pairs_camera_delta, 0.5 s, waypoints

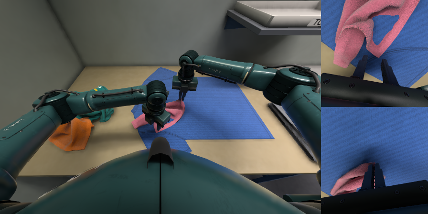R 112 -48 608, 0 64 77, 99 10 -9, 4. L -23 82 524, -5 61 79, 76 54 -36, 34. Base. Head 0 50. Camera 1310, 0 -64 -77

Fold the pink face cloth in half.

R: position x=+1 y=+0 z=+0 rotation rx=-0.3 ry=+0.2 rz=+0.2 grip=-4 | L: position x=+3 y=+0 z=+4 rotation rx=+0.2 ry=+2.7 rz=+3.0 | base forward=+0 left=+0 turn_left=+0.0
